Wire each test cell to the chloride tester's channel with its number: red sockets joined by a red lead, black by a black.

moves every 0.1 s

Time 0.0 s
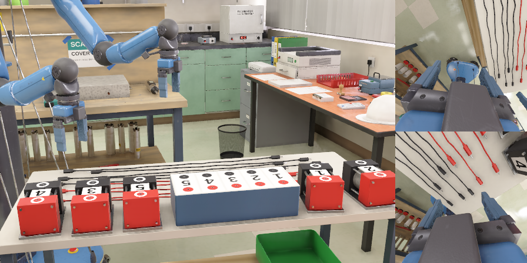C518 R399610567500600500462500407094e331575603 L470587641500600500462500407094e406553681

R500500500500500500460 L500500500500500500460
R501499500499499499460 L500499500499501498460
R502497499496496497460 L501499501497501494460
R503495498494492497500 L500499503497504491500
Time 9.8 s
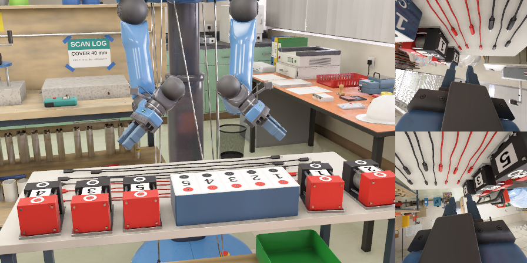C518 R439609557436565458555500416028e446600649 L563609575573565478528500596028e536600661

R500519500e500520500 L500519500e500520500
R500517500e501520499 L500517500e500520499
R500512500e501519498 L500512500e500519497
R500506500e501511498 L500506500e500511498
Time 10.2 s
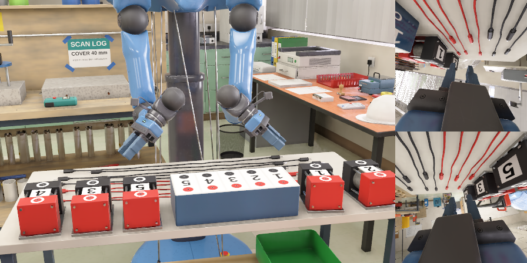C518 R439616557436565458555500416028e446609648 L563616575573564478528500596028e536608661

hold
R500499501
R500500501
hold
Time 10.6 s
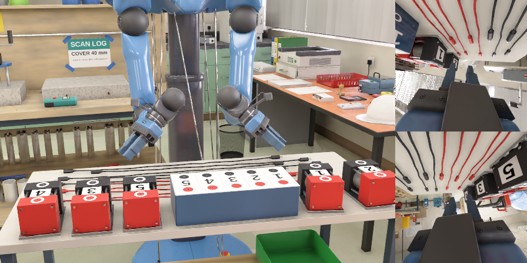C518 R439616557436565458555500416028e446610648 L563616575573564478528500596028e536609660

L500500500500500500505
R497501495 L508500499
R492501489500501500500 L520501497500501500500
R488503483500502500500 L532503495500502500500
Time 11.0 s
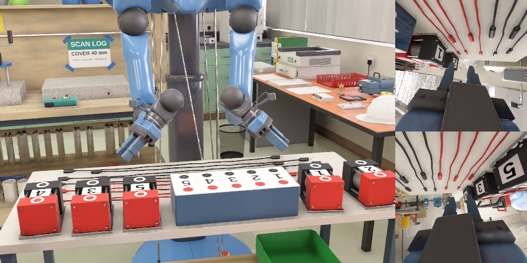C518 R437617554436565458554500416028e446609647 L567616575573565478529500596033e537609660

R485506477500503500500 L542504493500503500500
R484510475500503500500 L546506491500504500500
R486514475500503500500 L546509490500504500500
R489519477500504500500 L544515488500504499500
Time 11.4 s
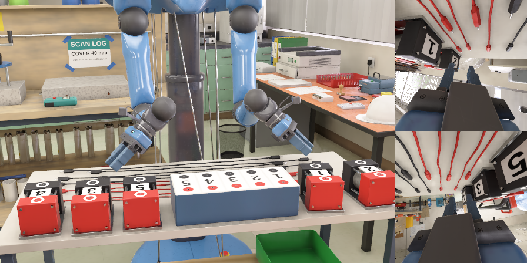C518 R431621544434565462550500414028e446607639 L587619571572565474534500594033e543609661

R491523480500504500500 L541520487500505499500
R494523484499503500500 L532524487500505500500
R497521488499502500500 L522526487499505500500
R500517493 L512522490499504500500
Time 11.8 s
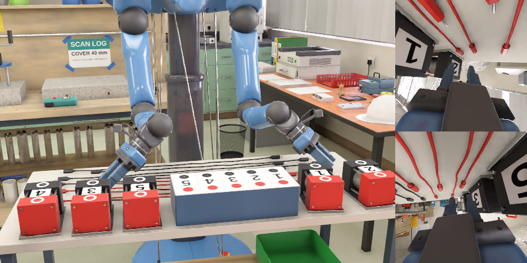C518 R428631536432564465546500411028e446604633 L601630564570565469540500592033e547609660

R501512496500501500500 L504517493500503500500
R500507498 L501510496
hold
hold
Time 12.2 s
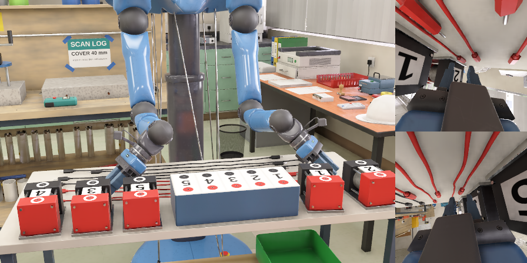C518 R428635535431564466545500411028e447603632 L603634562569565468543500591033e547609659

hold
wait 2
L499499500
hold
hold
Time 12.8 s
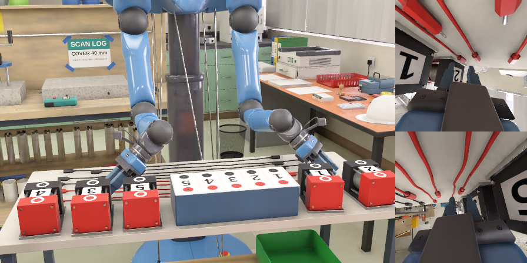C518 R428635535432564466545500411028e447604632 L602634563569565468543500590033e547609659

R496504496 L503504497
R492508493 L507508493499500499500
R492510494 L507511493
R495510496 L505512496
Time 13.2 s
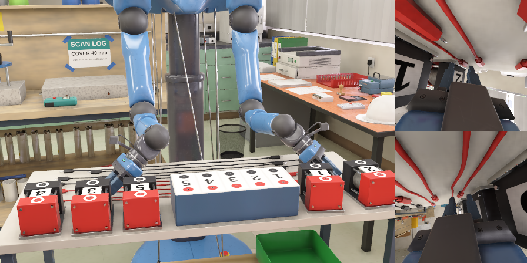C518 R425638533431564466545500411028e446603631 L605638560570564467543500591033e548608658

R498508498499499500500 L503509499
R499504500 L501505501
hold
hold
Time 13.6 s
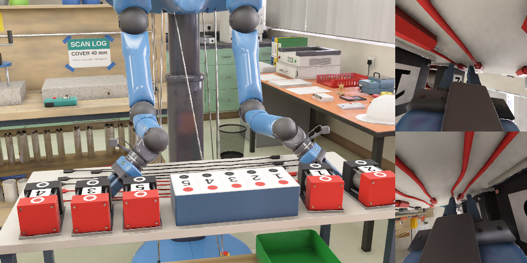C518 R425639532432564464546499411028e446603631 L605640560570564467543500590033e548608658

hold
R500503501
hold
L499501499
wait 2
R500503501501500499473
hold
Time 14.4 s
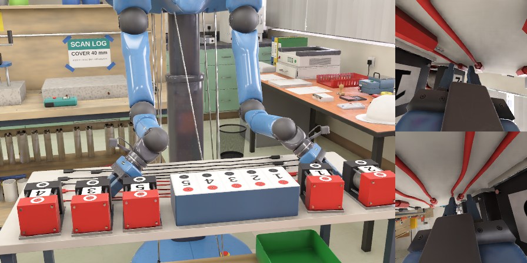C518 R425639532432564464546499411027e446603631 L605640560570563467543500591033e548608657

hold
hold
R500503499500500500500
R500503499
